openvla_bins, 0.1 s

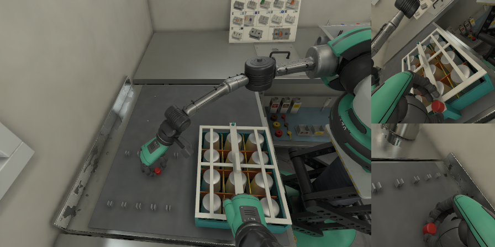R -98 162 665, 7 66 75, -90 36 -24, 14, tips 15 32 124, 23 61 125, 6 60 125, -10 40 64, -21 39 58. L 140 235 456, 5 63 77, -9 77 -63, 27, tips 15 -26 125, 24 -68 126, 6 -69 126, -10 -40 64, -21 -39 58. Base. Camera 624, -7 -66 -74

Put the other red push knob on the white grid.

128 120 119 128 128 128 0 128 128 128 128 127 128 128 127 129 128 128 127 128 128 127 128 127 127 128 128 128 80 128 128 128 127 129 128 128 128 128 128 128 128 128 128 128 128 128 128
